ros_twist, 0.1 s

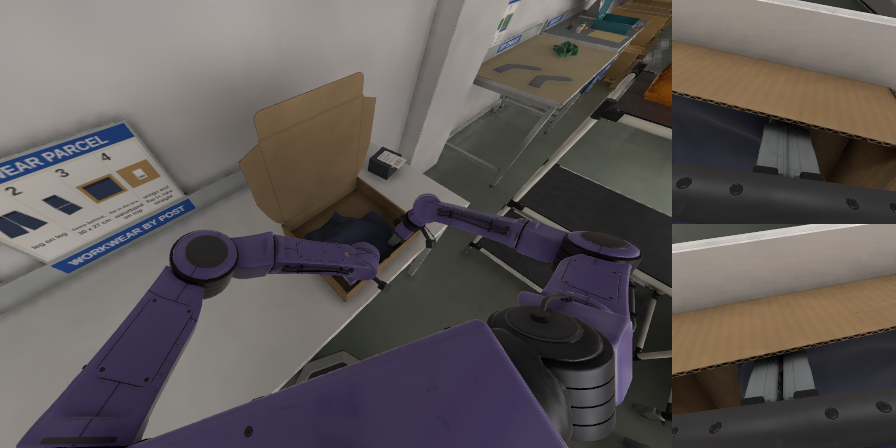R 465 -349 37, 12 24 -96, -48 87 16, 8. L 390 -171 39, 26 -7 -96, -36 92 -17, 4. Base. Head -17 54. Camera 120 -21 741, 56 -17 -81, -30 -96 0

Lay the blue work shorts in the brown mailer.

right_twist: {linear: {x: 0.026, y: -0.019, z: -0.002}, angular: {x: 0.01, y: 0.00, z: -0.09}}
right_gripper: {position: 0.022}
left_twist: {linear: {x: 0.003, y: 0.021, z: 0.001}, angular: {x: 0.02, y: 0.07, z: 0.25}}
left_gripper: {position: 0.014}
cmd_vel: {linear: {x: 0.000, y: 0.000}, angular: {z: 0.00}}
head: {pan: 0.00, tilt: 0.00}
